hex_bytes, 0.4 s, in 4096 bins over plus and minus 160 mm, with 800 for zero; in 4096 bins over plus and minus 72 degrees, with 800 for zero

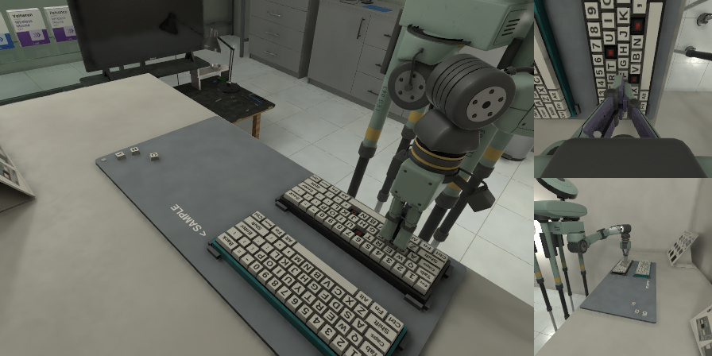R 245 380 352, 0 100 0, 70 0 71, 0. Camera 440, 5 62 78, 100 -8 0

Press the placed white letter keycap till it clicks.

7FF80183F800800800FEF
